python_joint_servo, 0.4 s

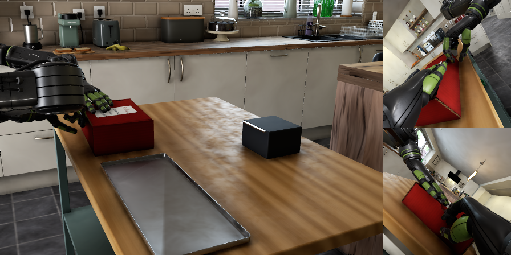R joints 92 14 -110 128 8 -96 109, 440 52 60, 59 15 -79, 77 20 61, 12, tips 15 32 125, 24 61 125, 6 58 125, -10 40 66, -21 40 59. L joints 86 58 -94 92 -39 49 110, 493 165 33, 7 -35 -93, -17 92 -36, 29, tips 55 -104 74, 29 -142 99, 1 -153 103, -16 -144 98, -40 -123 85. Torso joints 353. Base. Camera 248 -1030 403, 43 85 -31, 90 -45 1
right.servo_j([1.614, 0.238, -1.917, 2.242, 0.134, -1.676, 1.902])
right.gripper.move(0.012)
right.move_thumb(0.015, 0.032, 0.125)
right.move_index(0.024, 0.061, 0.125)
right.move_middle(0.006, 0.058, 0.125)
right.move_ring(-0.010, 0.040, 0.066)
right.move_little(-0.021, 0.040, 0.059)
left.servo_j([1.504, 1.010, -1.644, 1.604, -0.686, 0.849, 1.928])
left.gripper.move(0.029)
left.move_thumb(0.055, -0.104, 0.074)
left.move_index(0.029, -0.142, 0.099)
left.move_middle(0.001, -0.153, 0.103)
left.move_ring(-0.016, -0.144, 0.098)
left.move_little(-0.040, -0.123, 0.085)
torso.move(0.353)
base.move(0.000, 0.000, 0.000)

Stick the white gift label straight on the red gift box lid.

right.servo_j([1.619, 0.239, -1.906, 2.248, 0.147, -1.682, 1.899])
right.gripper.move(0.028)
right.move_thumb(0.015, 0.024, 0.125)
right.move_index(0.024, 0.070, 0.126)
right.move_middle(0.006, 0.074, 0.126)
right.move_ring(-0.010, 0.041, 0.065)
left.servo_j([1.538, 1.004, -1.665, 1.606, -0.720, 0.885, 1.964])
left.gripper.move(0.022)
left.move_thumb(0.055, -0.104, 0.075)
left.move_index(0.028, -0.140, 0.100)
left.move_middle(0.011, -0.142, 0.112)
left.move_ring(-0.016, -0.142, 0.100)
left.move_little(-0.040, -0.122, 0.085)
